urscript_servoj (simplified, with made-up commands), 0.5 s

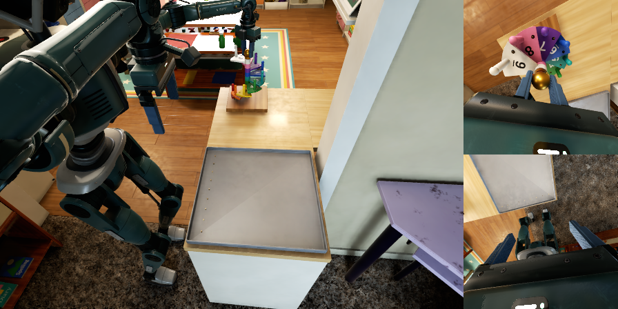R joints 130 38 -94 114 -53 96 -103, 331 -120 469, 0 0 -100, 0 -100 0, 110. L joints 79 68 -73 59 -97 94 43, 470 582 261, -1 0 -100, 80 -59 0, 32. Torso joints 455. Base. Camera 531 -547 801, -10 67 -74, 99 10 -4
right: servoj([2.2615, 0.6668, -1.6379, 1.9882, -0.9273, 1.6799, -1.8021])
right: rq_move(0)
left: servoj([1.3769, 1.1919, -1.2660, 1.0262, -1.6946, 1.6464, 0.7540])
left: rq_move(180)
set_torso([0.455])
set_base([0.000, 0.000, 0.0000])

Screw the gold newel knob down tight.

right: servoj([2.2564, 0.6662, -1.6416, 1.9922, -0.9330, 1.6739, -1.8009])
left: servoj([1.3878, 1.1944, -1.3026, 1.0233, -1.6753, 1.6197, -0.3143])
left: rq_move(255)
set_torso([0.458])
set_base([0.000, 0.000, -0.0001])
